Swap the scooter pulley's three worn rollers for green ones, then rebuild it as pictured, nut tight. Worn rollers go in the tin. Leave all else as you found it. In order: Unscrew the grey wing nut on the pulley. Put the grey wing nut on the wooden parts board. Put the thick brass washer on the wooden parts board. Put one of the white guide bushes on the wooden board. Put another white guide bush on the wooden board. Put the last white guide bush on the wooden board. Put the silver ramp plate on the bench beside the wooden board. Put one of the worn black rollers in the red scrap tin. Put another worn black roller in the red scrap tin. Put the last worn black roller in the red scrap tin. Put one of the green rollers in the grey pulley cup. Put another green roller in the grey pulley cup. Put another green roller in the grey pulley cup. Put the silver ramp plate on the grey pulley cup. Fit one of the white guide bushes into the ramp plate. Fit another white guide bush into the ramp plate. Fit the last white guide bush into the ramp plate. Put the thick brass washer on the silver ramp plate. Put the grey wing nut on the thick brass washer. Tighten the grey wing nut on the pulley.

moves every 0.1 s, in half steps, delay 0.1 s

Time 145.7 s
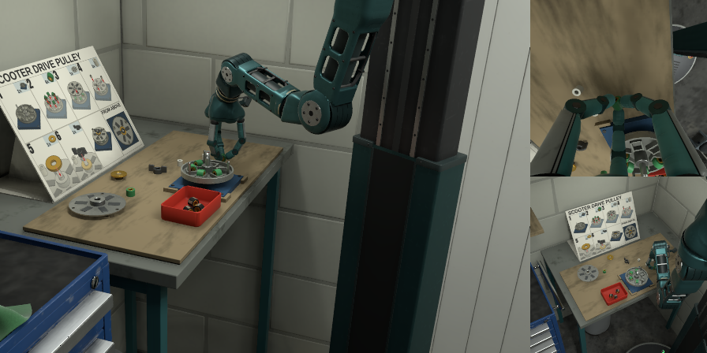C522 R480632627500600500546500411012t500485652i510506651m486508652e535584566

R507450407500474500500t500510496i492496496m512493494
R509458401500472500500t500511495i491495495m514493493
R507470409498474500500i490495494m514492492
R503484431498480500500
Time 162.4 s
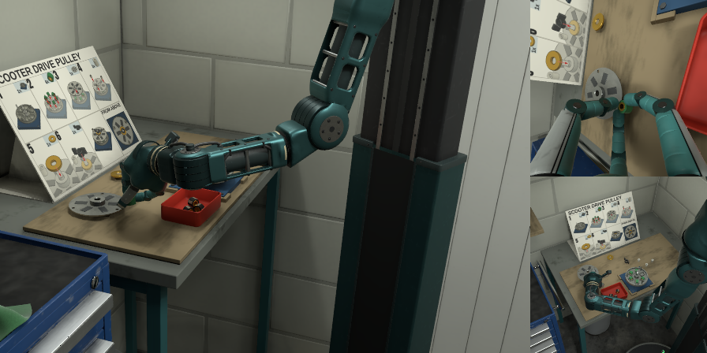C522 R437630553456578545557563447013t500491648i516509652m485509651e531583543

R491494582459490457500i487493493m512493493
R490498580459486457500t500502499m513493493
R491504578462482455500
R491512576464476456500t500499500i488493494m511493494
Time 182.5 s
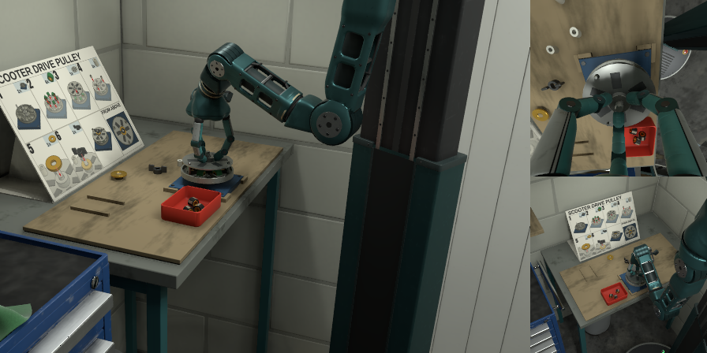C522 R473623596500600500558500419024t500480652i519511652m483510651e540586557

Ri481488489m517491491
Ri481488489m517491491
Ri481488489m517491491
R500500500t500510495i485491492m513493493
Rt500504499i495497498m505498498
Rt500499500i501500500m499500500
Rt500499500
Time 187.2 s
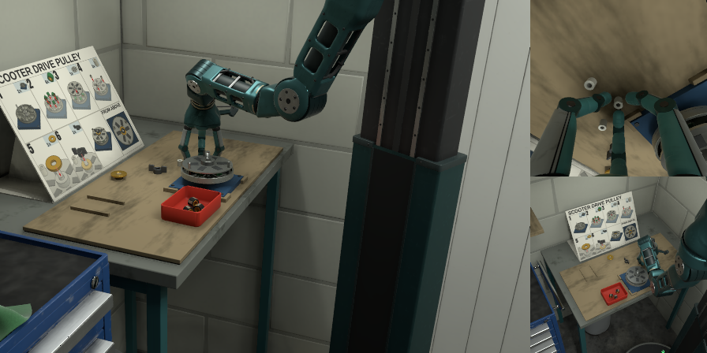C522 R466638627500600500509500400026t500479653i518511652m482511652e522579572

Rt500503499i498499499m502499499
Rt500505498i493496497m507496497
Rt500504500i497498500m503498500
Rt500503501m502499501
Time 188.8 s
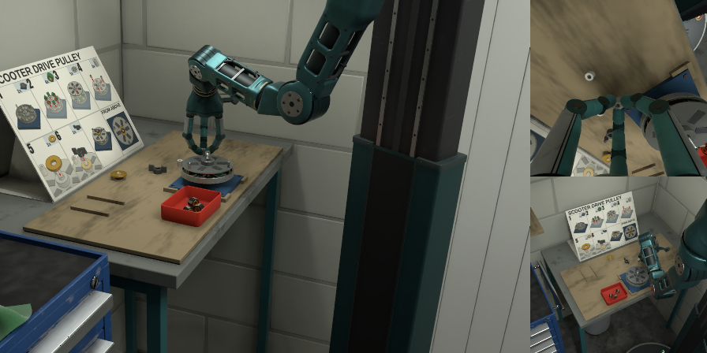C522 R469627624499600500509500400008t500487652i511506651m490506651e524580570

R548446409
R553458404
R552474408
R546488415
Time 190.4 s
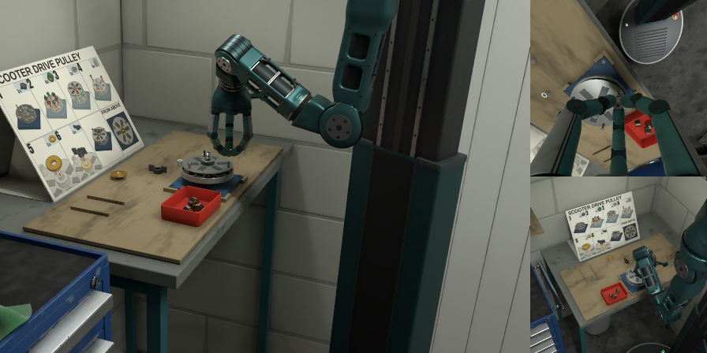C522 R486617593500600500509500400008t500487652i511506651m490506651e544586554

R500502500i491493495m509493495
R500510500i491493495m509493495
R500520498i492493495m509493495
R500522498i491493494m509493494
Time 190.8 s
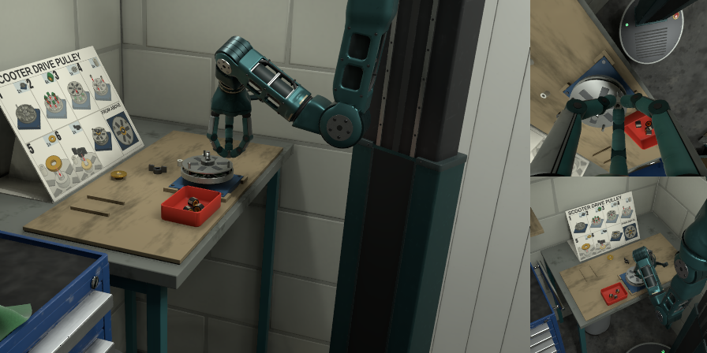C522 R485619593500600500509500400008t500487652i511506651m489506651e545586554

R500518500i491493494m509493494
R500514500i491493494m509493494
R500514500i492493495m509493494
R500514500i492493495m509493495
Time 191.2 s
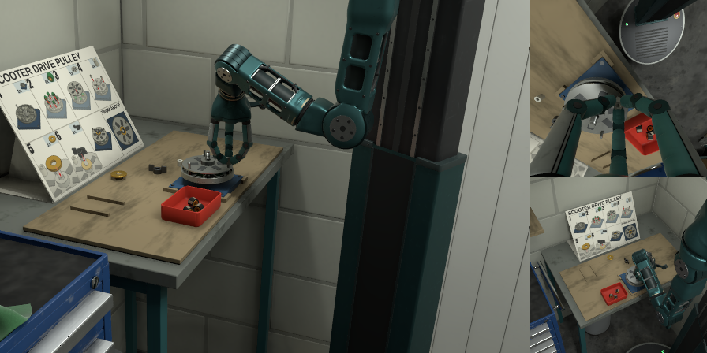C522 R485623592500600500509500400008t500487652i510506651m490506651e546586554

R500514500i492493495m509493495
Ri492493495m509493495
Ri492493495m508493494
Ri492492495m509492494
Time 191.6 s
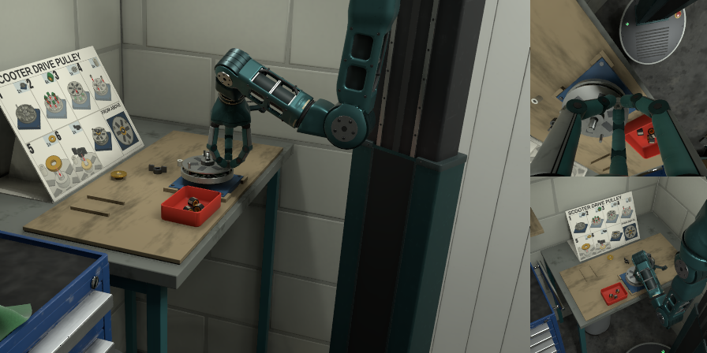C522 R485625593499600500509500400008t500487652i510506651m490506651e547586554

Ri492492495m509492494
Ri492492495m509492495
Ri492492494m508492494
R500500500i492492494m508492494
Ri492492494m509492494
Ri492492495m509492495
Ri492492495m508492495
Rt500508496i493493496m507493496
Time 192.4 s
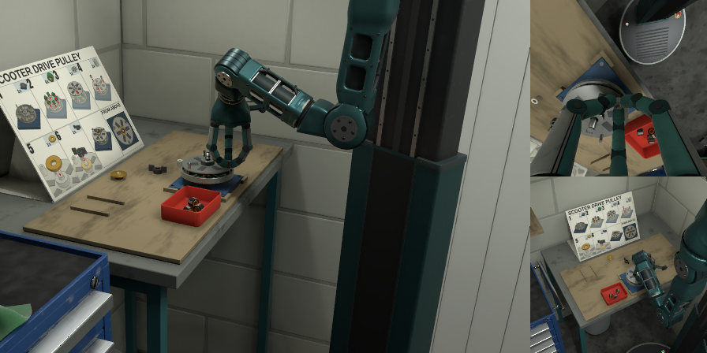C522 R485624593500600500509500400008t500487652i511506651m489506651e547586554

Rt500503498i497497498m503497498
Rt500499500i501500500m500500499
Rt500499500m499501500
Rt500498500i501501500m499501500
Rt500498500i502501500m498501500
Rt500495500i504502500m496502500
Ri505503501m495503501
Rt500496500
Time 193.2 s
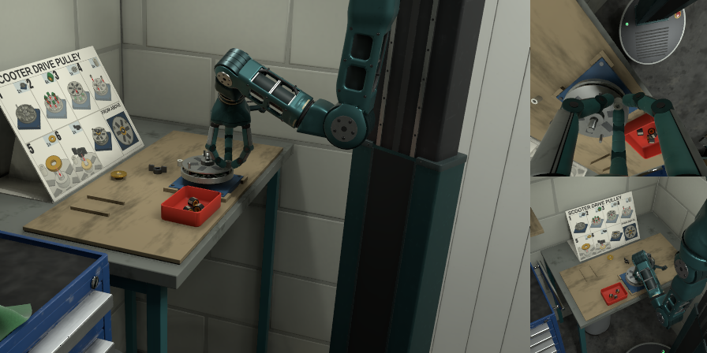C522 R485625593500600500509500400017t500482652i514508651m486508651e547586554

Ri503502501m497502501
Rt500499501
hold
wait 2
R500484500
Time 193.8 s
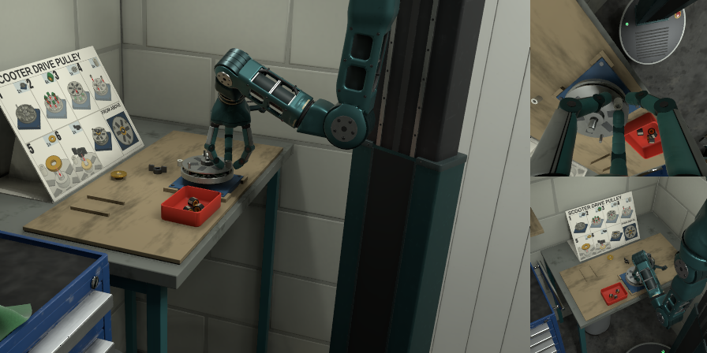C522 R485625593500600500509500400025t500479653i518510652m482510652e547586554

R498468501
R484454515
R466450535
R442470559
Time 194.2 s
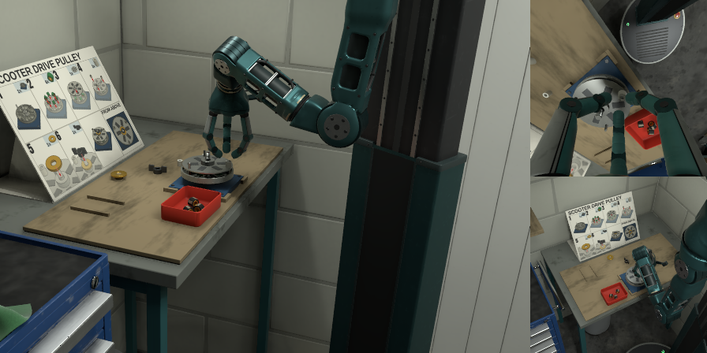C522 R483617595499600500509500400025t500479653i518510652m482510652e543586555

R422498581
R415522590
R415536590
R422546581
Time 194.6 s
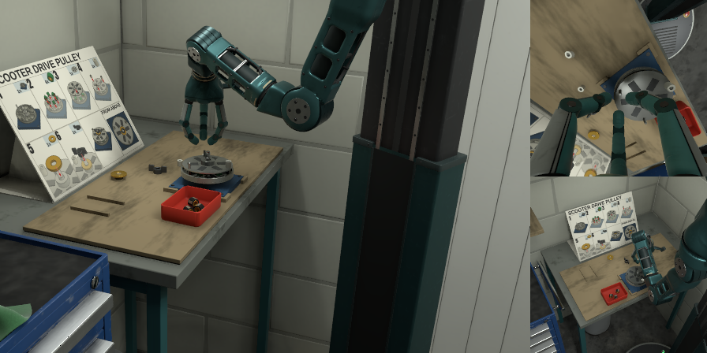C522 R467618612500600499509499400025t500479653i518510652m482510652e526582564

R432550572
R452546550
R472536528
R487522511
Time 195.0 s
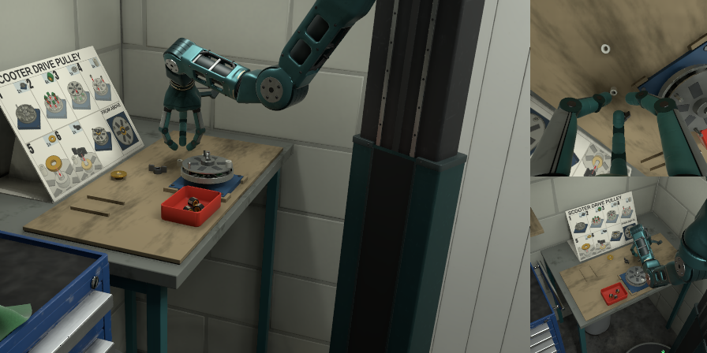C522 R454628625501600499509499400025t500479653i518510652m482510652e513574574

hold
hold
hold
hold
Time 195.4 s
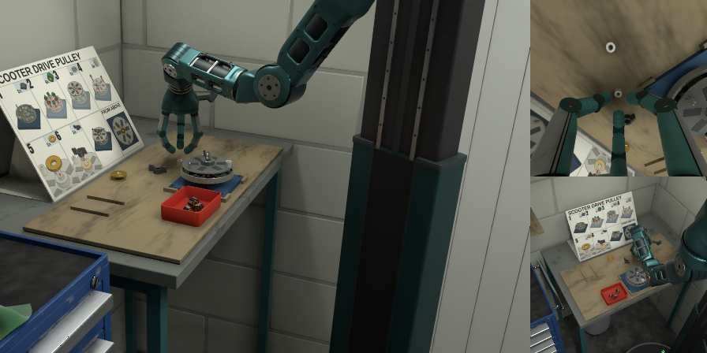C522 R453629626500600500509500400025t500479653i518510652m482510652e511574575

hold
hold
R500516500
R500530500
R500532500
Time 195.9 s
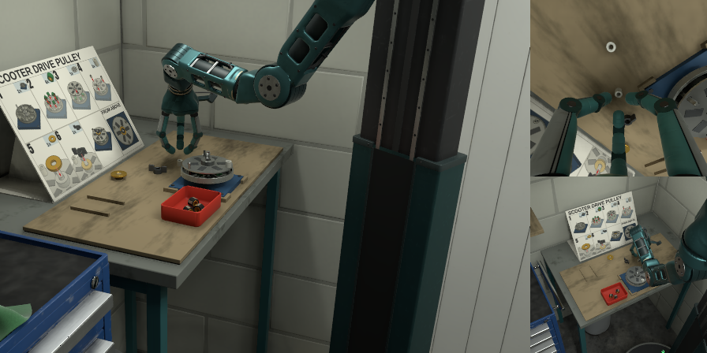C522 R453631626500600500509500400025t500479653i518510652m482510652e512574575

R500528500
R500522502
R500518500
R500508500
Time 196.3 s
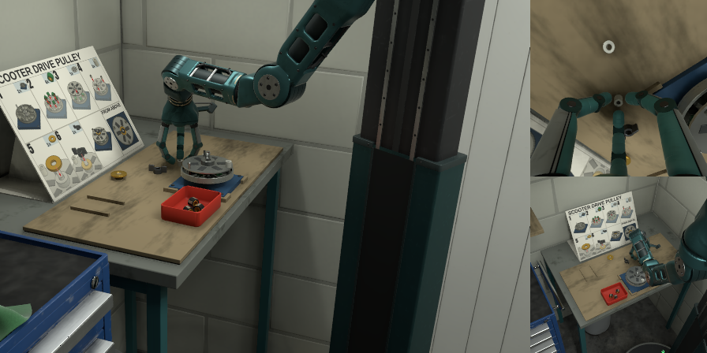C522 R453637626500600500509500400025t500479653i518510652m482510652e511573575

hold
hold
R500500500t500506499i496497500m504498500
Ri491495500m509495500
Rt500505500
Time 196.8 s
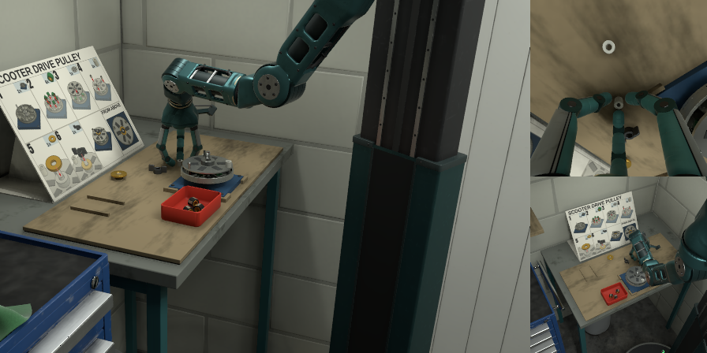C522 R453638626500600500509500400023t500480653i517510652m483510652e511573575

Rt500504500i496497500m504498500
Rt500504501i499500500
Rt500503498i495497497m505497497
Rt500506496i489494494m511494494
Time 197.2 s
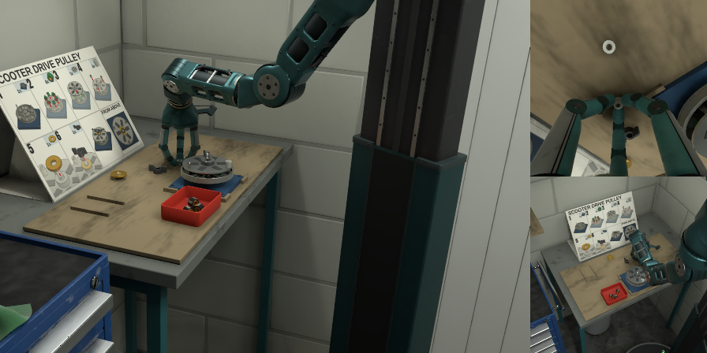C522 R453638626500600500509500400011t500486653i512507653m488507653e511573575

Rt500509494i485491491m515491491
Rm514492492
hold
hold
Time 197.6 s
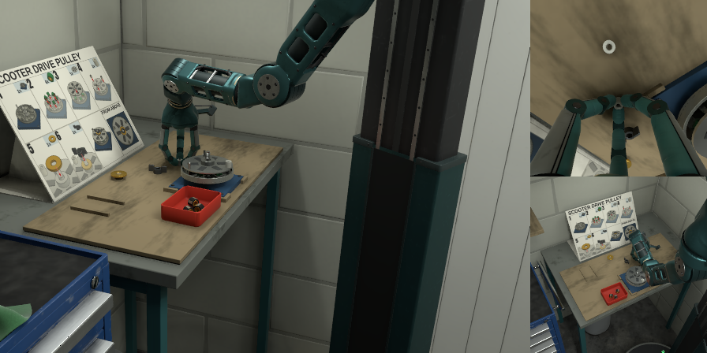C522 R453638626500600500509500400008t500487651i511506652m490506652e511573575

R500492500m513493493
R502484499500498500500
R514466487500486500500
R527450474500474500500
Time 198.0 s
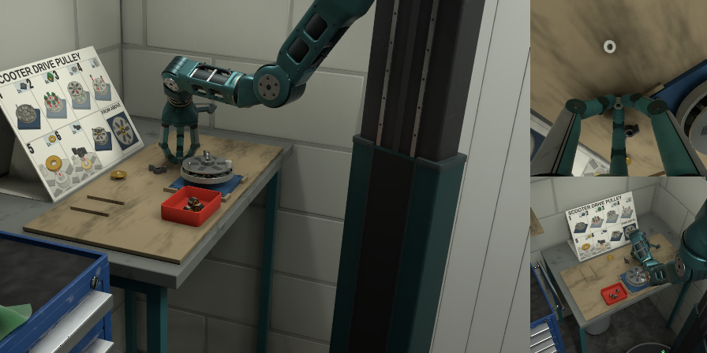C522 R453636626500600500510500400008t500487651i511506652m490506652e512574575

R544442456500476500500
R555440444500486500500
R556446440499500498500
R551456447499514498500
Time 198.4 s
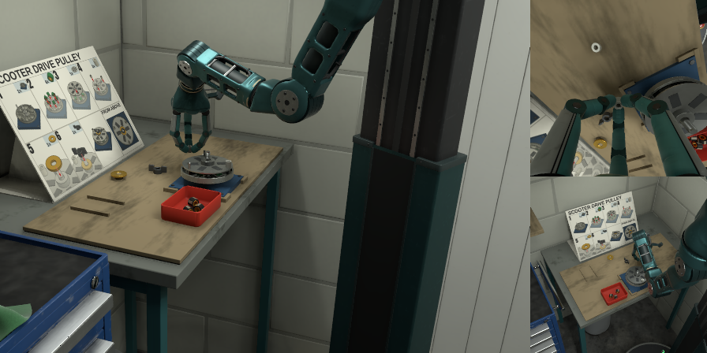C522 R461625618499600501525501403008t500487651i511506652m490506652e522580568

R534472463498522500500
R518484478498524500500
R508494492499516498500
R502498499
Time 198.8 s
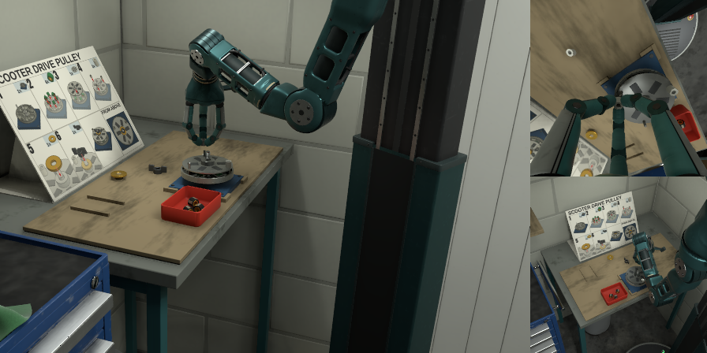C522 R469618609499600500511500401008t500487651i511506652m490506652e527582564

hold
hold
hold
hold
Rm513494492
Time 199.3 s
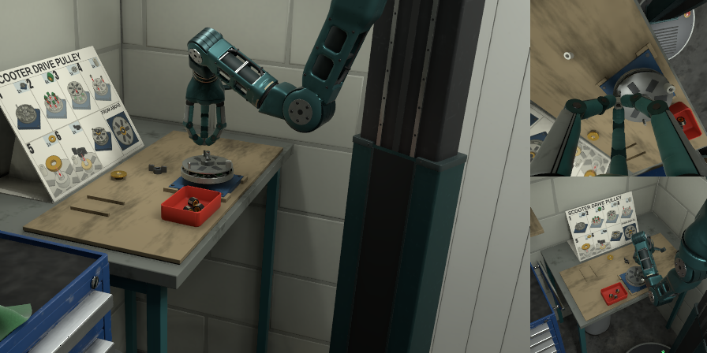C522 R470617609500600500509500400008t500487651i511506652m490506652e527582564

Rm513494492
Rm513494492
Rm513494493
R500500498m513494493
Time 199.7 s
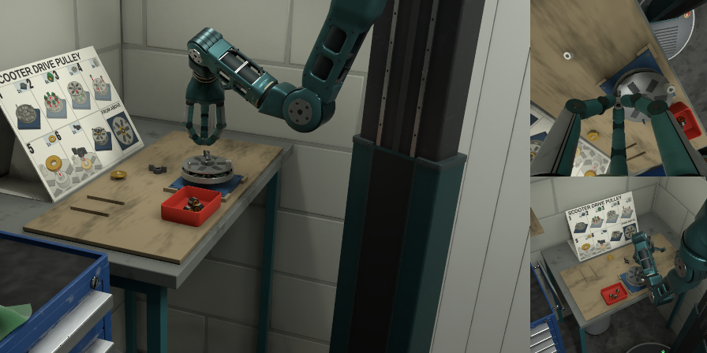C522 R470617609500600500509500400008t500487651i511506652m490506652e527582564

R500502498m513494493
R502506499m513494493
R502512499m513494493
R500516500m513494493
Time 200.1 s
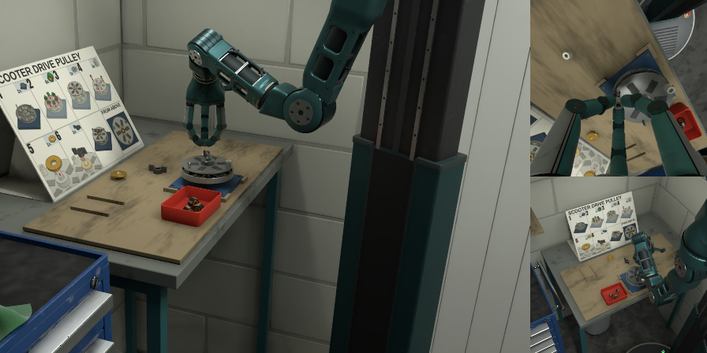C522 R470618609500600500509500400008t500487651i511506652m490506652e527582564

R500518500m513494493
R500516500i485492491m513494493
R500514500m513494493
R500514500m513495493
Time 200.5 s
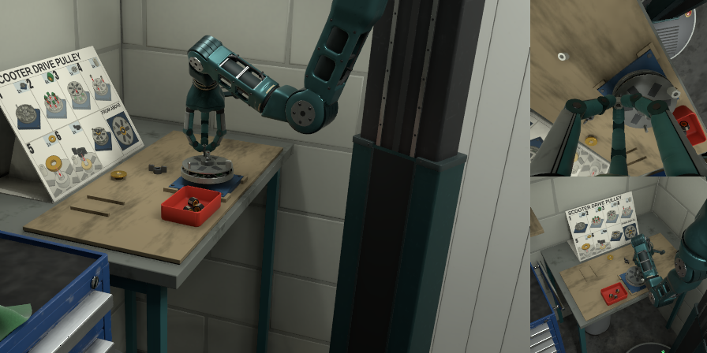C522 R470622609500600500509500400008t500487651i511506652m490506652e528583563

R500516500m513495492
R500514500m513495492
R500508500m513495493
Rm513495493
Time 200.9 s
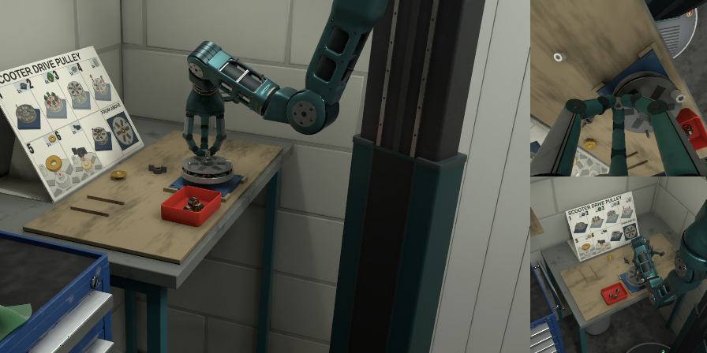C522 R470625609500600500509500400008t500487651i511506652m490506651e529583563

Rm513495493
Rm513495493
Rm513495493
Rm513495493
R500500500m513495493
Rm513495493
Rm513495493
Rm513495493
R500500500m513495493
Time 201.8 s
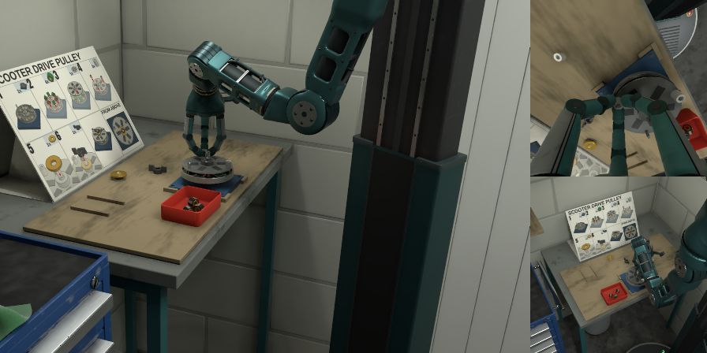C522 R470625609500600500509500400009t500486651i511506652m489506652e529583563

Rm513495493
Rm513495493
Rm513495493
Rt500508496i486492492m513496494
Rt500504498i493496496m506498497
Rt500499500i500500501m500500499
Ri501501500m499500500
Rt500499500i501501500m499501500
Rt500498500i502501499m499501500
Rt500497500i503502500m497502500
Rt500494500i507504500m494503500
Rt500496500i505503500
Rt500497501
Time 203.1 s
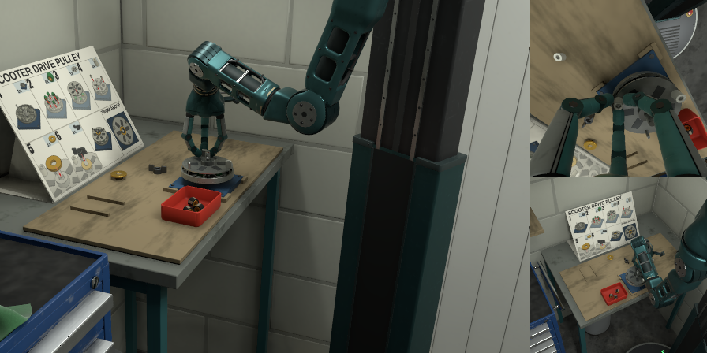C522 R470625609500600500509500400018t500482652i515509652m486508652e529583563

Rm498501501
hold
hold
R500496500
R500484500
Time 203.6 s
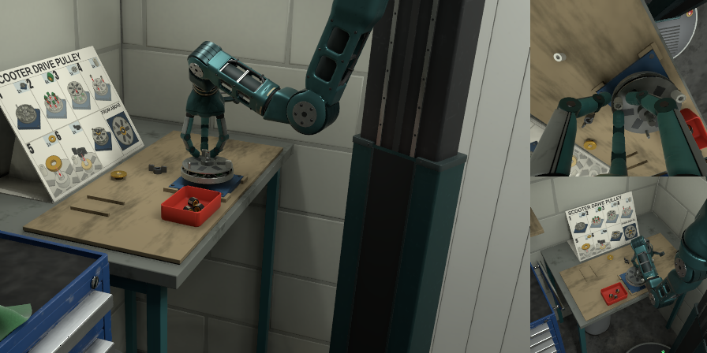C522 R470625609500600500509500400026t500479653i518511652m482510653e529583563

R500472502500496500500
R500474506500482500500
R500484516500464500500
R497500543500454500500
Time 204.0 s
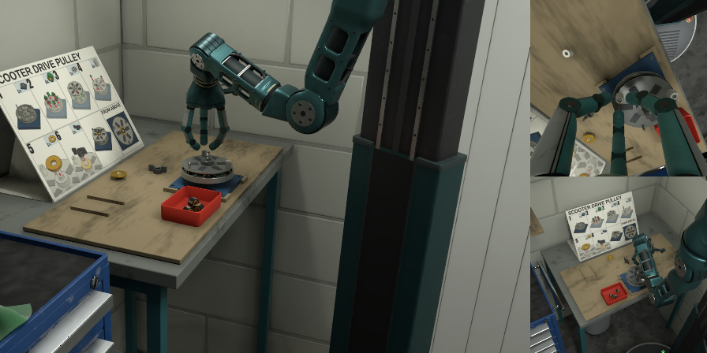C522 R470620610500600500519500402026t500479653i518511652m482511653e528583563

R496512571500454500500
R495526594500474500500
R492536603500498502500
R493538593501526502500
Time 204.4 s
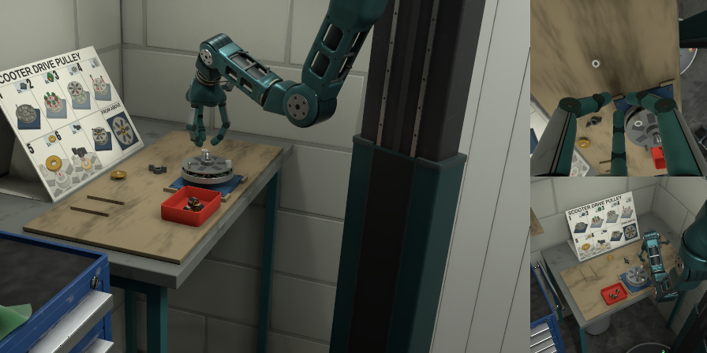C522 R469623626501600500542499409026t500479653i518511652m482511653e527581569

R496532573502546500500
R497520543502546500500
R498508518502536500500
R499502504502522500500
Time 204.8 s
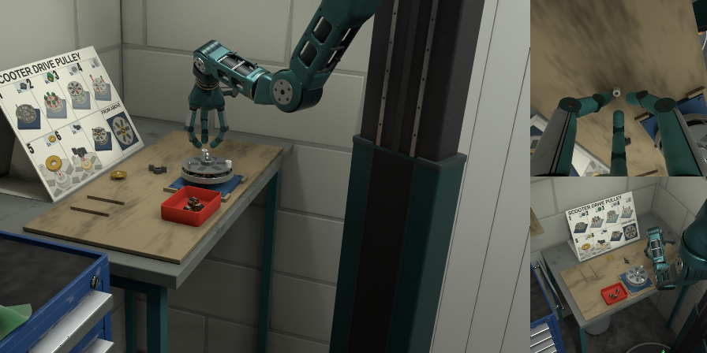C522 R468629639500600499515499401026t500479653i518511652m482511653e520577578

hold
hold
hold
hold
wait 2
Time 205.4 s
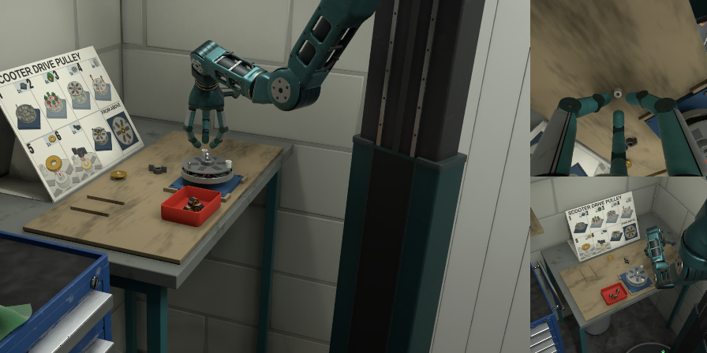C522 R468629640500600500509500400026t500479653i518511652m482511653e519576579

R500506502
R499514504
R500524502
R500534500
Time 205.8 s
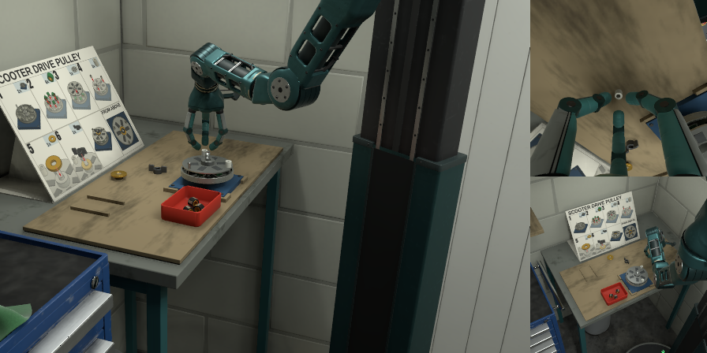C522 R467631640500600500509500400026t500479653i518511652m482511653e519576579

R500534500
R500526500
R500514500
R500504498
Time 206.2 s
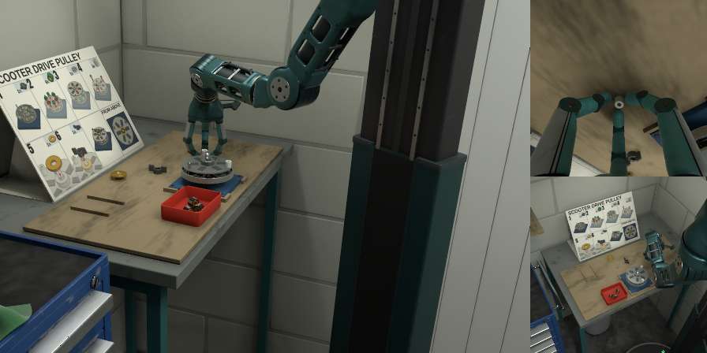C522 R467638640500600500509500400026t500479653i518511652m482511653e519576579

hold
Rt500503500i498499500m503498500
Rt500509500i493496500m508495500
Ri491495500m505497500
Ri496498500m505497500
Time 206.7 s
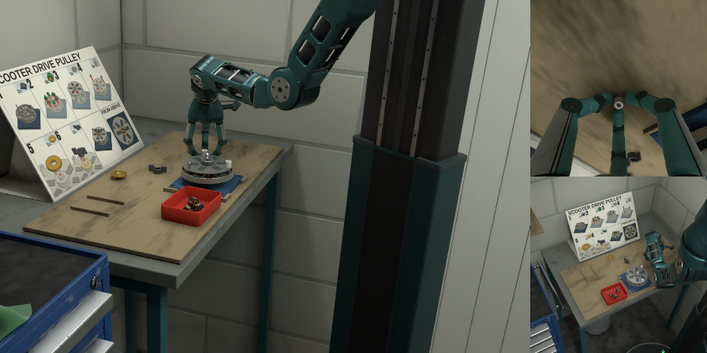C522 R467638640500600500509500400020t500482653i516510652m484509653e519576579

Rt500504500i496497500m504498500
Rt500504498i496497497m506496497
Rt500508495i490494494m511494493
Rt500507496i491495494m510494494
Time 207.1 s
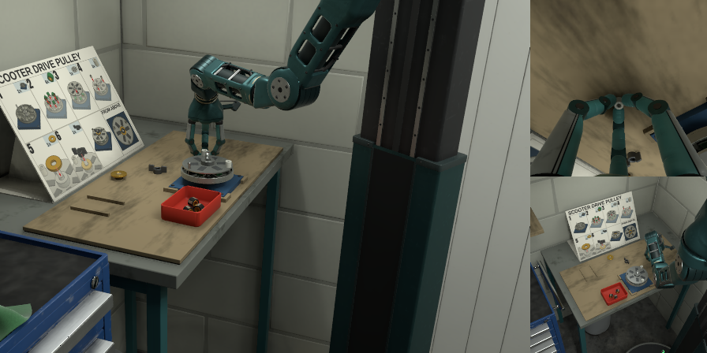C522 R467638640500600500509500400010t500487653i512507653m488507654e519576579

Rm509495495
hold
hold
R500492500
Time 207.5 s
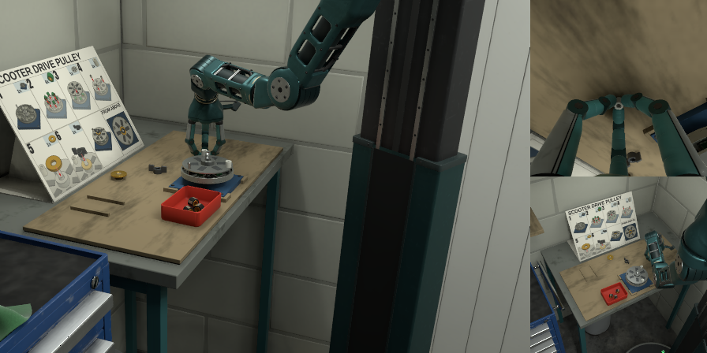C522 R467638640500600500509500400009t500488652i511507652m489506652e519576579

R499484498
R499466479
R497448456
R495442429t500508496i491494495
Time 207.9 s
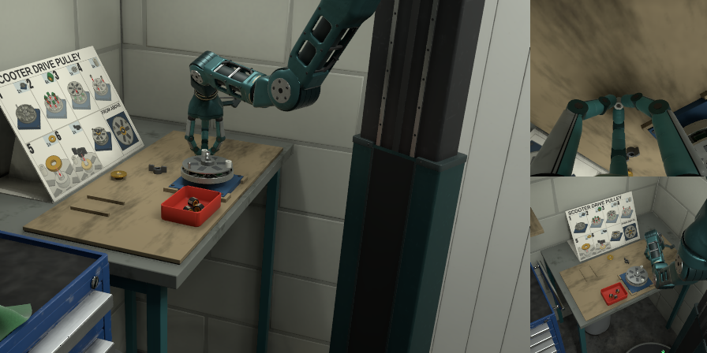C522 R467634638500600500509500400009t500487652i511507652m489506652e520576578

R493444407t500509495i490494494m511494493
R491450397t500510495i489493494m512493493
R492456395i488492493m513493492
R492462393i488492493
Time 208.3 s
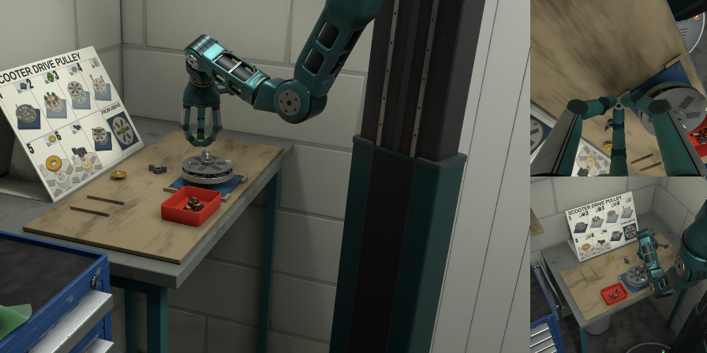C522 R466622620499600501509501400008t500488652i511507652m489506652e523580569

R490468392i488492493
R491480397i488492493m512493493
R493492407
R496506435
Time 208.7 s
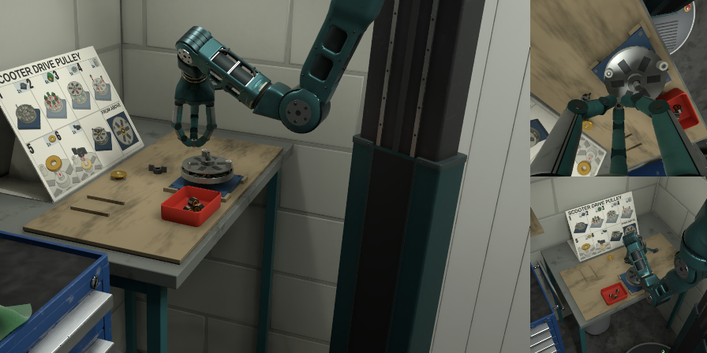C522 R464615597499600501509501400008t500488652i511507652m490506652e525582560

R497516462
R498514485t500508496i490493494m510494494
Rt500506497i492494496m508495496
Ri492494496
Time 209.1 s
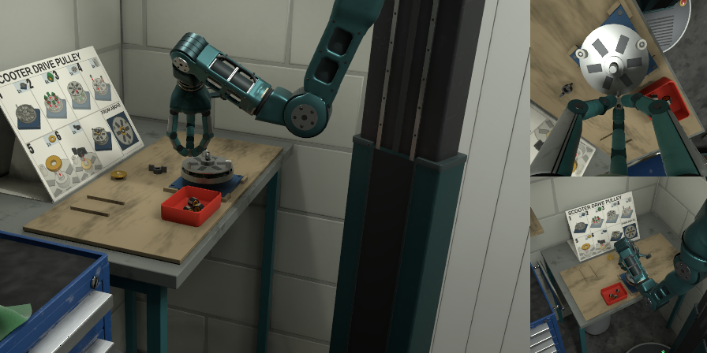C522 R463617587500600500509500400008t500488652i511507652m490506652e526583557

R500500500i492494496
Ri492494495m509495495
Ri492494495
Ri492494495
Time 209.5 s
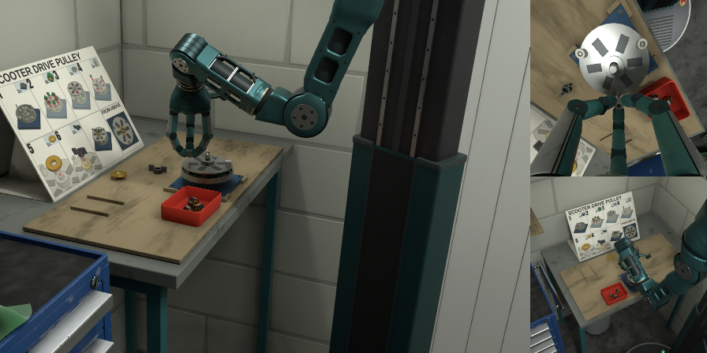C522 R463617587500600500509500400009t500488652i512507652m489506652e526583557

Ri492494495
Ri492494495
Ri492494495
Ri492494496
R500502502i492494496
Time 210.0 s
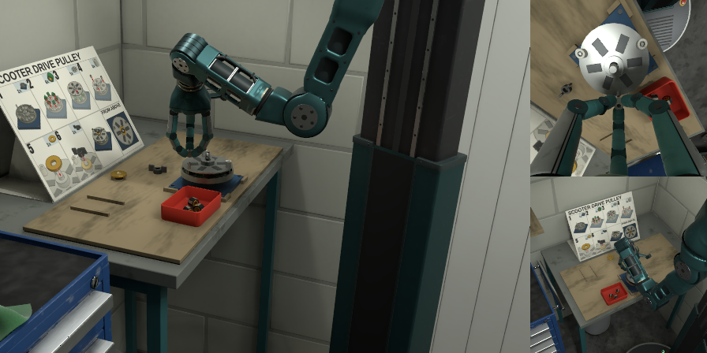C522 R463617587500600500509500400009t500488652i511507652m489506652e526583557

R500506502i492494496
R500512502i492493495
R502516500i492493495
R502518500i492493495
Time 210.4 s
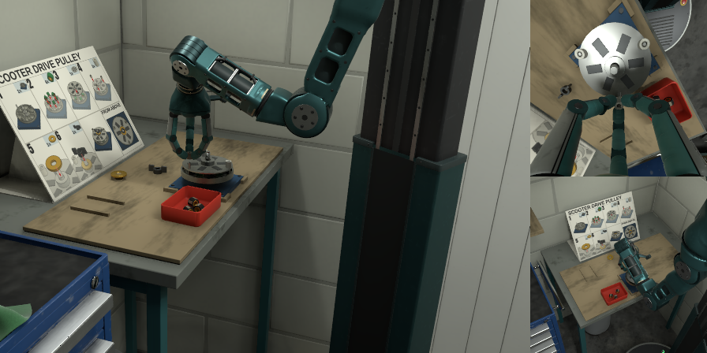C522 R463619588500600500509500400009t500488652i512507652m489506652e526583557

R500516500i492493495
R500514500i492493495
R500514498i492493495
R500516500i492493495
